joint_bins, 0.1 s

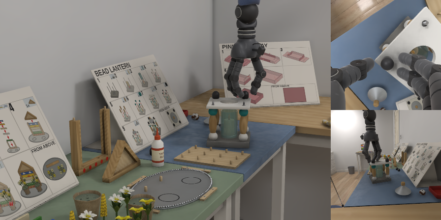R joints 8 113 -18 122 -71 15 90, 472 -650 173, -1 0 -100, 87 49 0, 42, tips 0 -33 177, 15 31 178, -15 32 178. Torso joints 642. Base. Camera 729 1198 538, 1 -97 -23, -100 -1 -2

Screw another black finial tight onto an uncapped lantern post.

128 130 126 128 132 128 91 71 128 128 128 128 128 128 128 128 128 128 128 128 128
